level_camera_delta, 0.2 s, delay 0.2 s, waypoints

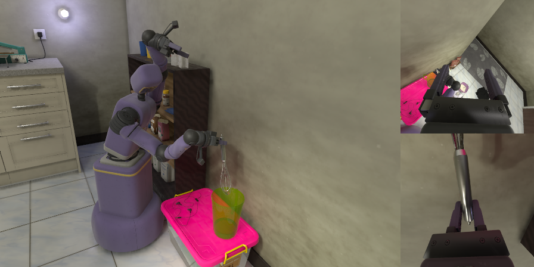R 112 485 1060, 78 35 51, -61 26 75, 20. L -71 102 1103, 84 27 -48, -34 -42 -84, 68. Camera 1219, 1 39 92, 100 -3 0

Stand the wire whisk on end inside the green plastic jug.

R495554477513513497490 L499500500
